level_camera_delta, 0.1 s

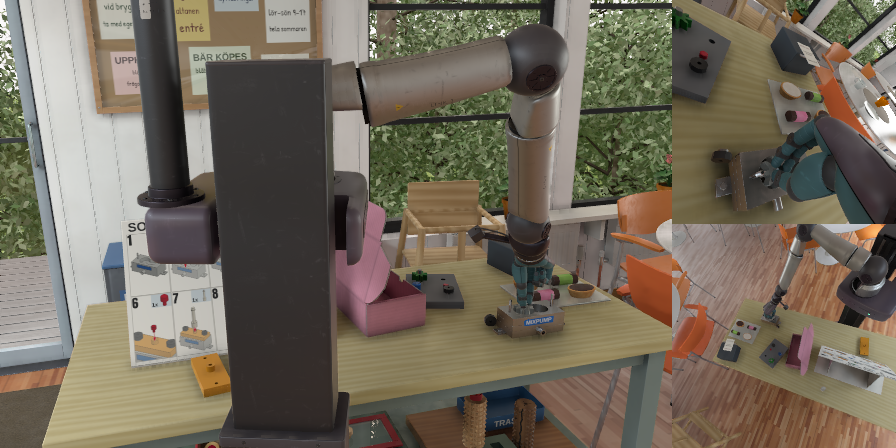R 389 520 1165, 4 100 2, 41 -3 91, 1, tips 15 38 124, 23 53 125, 5 55 125, -10 43 56, -22 41 51. Base. Camera 589, -1 28 96, 100 2 0

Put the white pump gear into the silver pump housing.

R500506500500500500499t499511496i499497499m500491495r500500500l500500500 B500500500
